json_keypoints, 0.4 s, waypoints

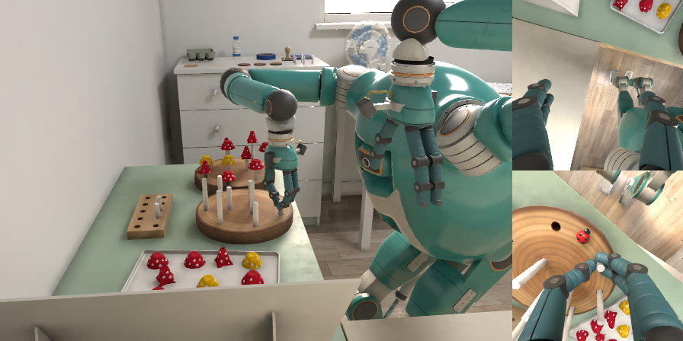R 372 -34 66, 1 1 -100, -49 87 1, 0, tips 0 -9 146, 12 5 147, -12 10 147. L 296 325 263, 0 0 -100, 0 -100 0, 126, tips 0 75 145, 12 -74 147, -12 -74 147. Base. Camera 677 874 528, -24 -90 -37, -96 27 -1
{"right": {"points": [371.4, -35.0, 186.4, 377.3, -42.4, 66.3, 367.5, -25.0, 66.4], "thumb": [0.0, -8.9, 146.1], "index": [11.5, 4.7, 146.8], "middle": [-11.5, 10.5, 147.2]}, "left": {"points": [295.5, 325.3, 382.6, 295.5, 252.2, 262.5, 295.6, 398.3, 262.6], "thumb": [0.0, 75.1, 145.5], "index": [11.5, -74.1, 146.5], "middle": [-11.5, -74.1, 146.5]}, "base": [0.0, 0.0, 0.000]}

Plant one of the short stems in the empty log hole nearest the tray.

{"right": {"points": [371.5, -34.9, 184.3, 377.4, -42.4, 64.3, 367.6, -24.9, 64.4], "thumb": [0.0, -4.9, 144.7], "index": [11.5, 5.0, 146.5], "middle": [-11.5, 5.6, 145.6]}, "base": [-0.1, 0.1, 0.000]}
